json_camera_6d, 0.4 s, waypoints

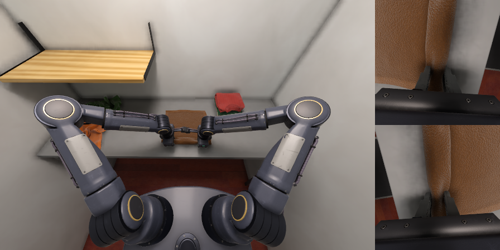R 69 100 743, -10 44 89, 1 -90 44, 26. L -88 95 745, 10 44 89, -1 90 -44, 29. Base. Head 0 52. Camera 1468, 0 -61 -79
{"right": {"position": [0.069, 0.100, 0.743], "rotation": [-0.995, -0.056, -0.086, 0.012, -0.899, 0.439], "gripper": 0.026}, "left": {"position": [-0.088, 0.095, 0.745], "rotation": [0.995, -0.035, -0.098, -0.011, 0.899, -0.438], "gripper": 0.029}, "base": [0.000, 0.000, 0.000], "head": [0.000, 0.908]}

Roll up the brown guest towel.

{"right": {"position": [0.070, 0.091, 0.748], "rotation": [-0.994, -0.079, -0.071, 0.012, -0.749, 0.663], "gripper": 0.013}, "left": {"position": [-0.088, 0.086, 0.751], "rotation": [0.994, -0.063, -0.084, -0.009, 0.747, -0.664], "gripper": 0.019}, "base": [0.000, 0.000, 0.000], "head": [0.002, 0.906]}
